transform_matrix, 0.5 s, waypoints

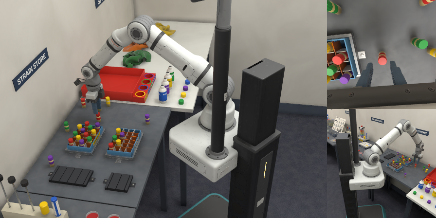R 617 266 81, 0 0 -100, 59 -81 0, 37. Base. Camera -846 1051 1190, 63 -52 -57, -66 -75 -4
matrix: 0.810 0.586 0.001 0.617 0.586 -0.810 -0.003 0.266 -0.001 0.003 -1.000 0.081; gripper: 0.037
base: 0.000 0.000 0.000

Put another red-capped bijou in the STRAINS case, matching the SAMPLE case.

matrix: 0.807 0.590 0.013 0.622 0.590 -0.807 0.000 0.265 0.011 0.008 -1.000 0.075
